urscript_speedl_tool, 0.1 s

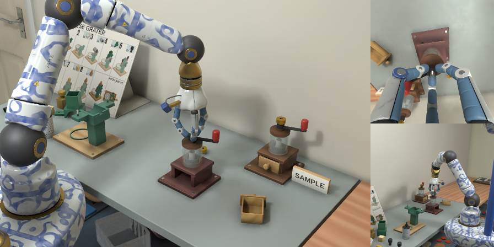R 18 694 1225, 2 100 1, -20 0 98, 16, tips 0 -16 146, 14 8 145, -14 8 146. Base. Camera 1708, 0 47 88, 100 0 0

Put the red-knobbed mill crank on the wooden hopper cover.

speedl(in_tool([-0.007, 0.002, 0.022, 0.00, 0.00, 0.00]), a=5)
rq_move(253)
set_thumb([0.000, 0.000, 0.000])
set_index([0.000, 0.000, 0.000])
set_middle([-0.019, -0.015, 0.010])
set_base([0.000, 0.000, 0.00])
